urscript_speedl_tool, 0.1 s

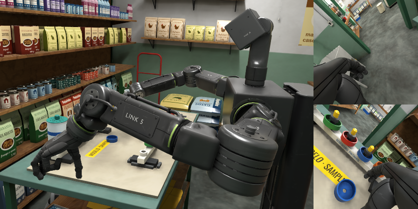R -176 492 1325, 1 100 0, -97 1 23, 73, tips 13 -4 104, 20 82 106, 5 82 105, -9 34 55, -18 33 50. L -203 333 553, 0 100 0, 100 0 5, 69, tips 13 2 105, 20 -80 105, 5 -80 105, -8 -33 55, -18 -33 50. Base. Camera 598, 1 28 96, 100 -5 0

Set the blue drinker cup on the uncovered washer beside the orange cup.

speedl(in_tool([0.015, 0.020, 0.090, 0.01, 0.01, -0.04]), a=5) # right
rq_move(24) # right
set_thumb([0.000, 0.000, 0.000]) # right
set_index([0.000, 0.000, 0.000]) # right
set_middle([0.000, 0.000, 0.000]) # right
set_ring([0.000, 0.000, 0.000]) # right
set_little([0.000, 0.000, 0.000]) # right
speedl(in_tool([-0.004, -0.001, 0.001, 0.00, 0.00, 0.00]), a=5) # left
rq_move(37) # left
set_thumb([0.000, 0.000, 0.000]) # left
set_index([0.000, 0.000, 0.000]) # left
set_middle([0.000, 0.000, 0.000]) # left
set_ring([0.000, 0.000, 0.000]) # left
set_little([0.000, 0.000, 0.000]) # left
set_base([0.000, 0.000, 0.00])
